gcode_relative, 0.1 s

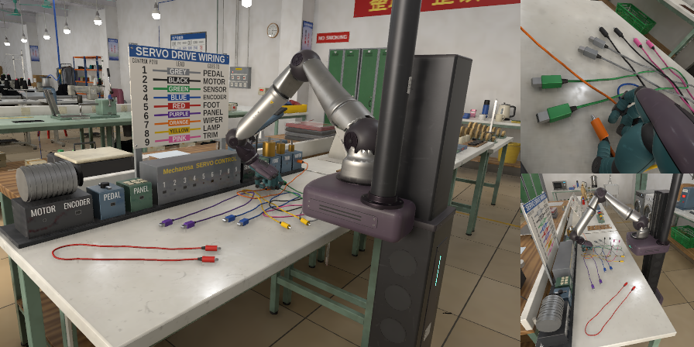R 490 -131 2, 10 -21 -97, -90 -44 0, 15, tips 17 26 106, 17 68 108, 7 43 74, -10 40 65, -21 39 58. Base. Camera -344 893 403, 63 -74 -25, -75 -66 4

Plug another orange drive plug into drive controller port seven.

G91 G1 X-4.9 Y9.7 Z7.2 A0.0 B0.0 C0.0 S14.9
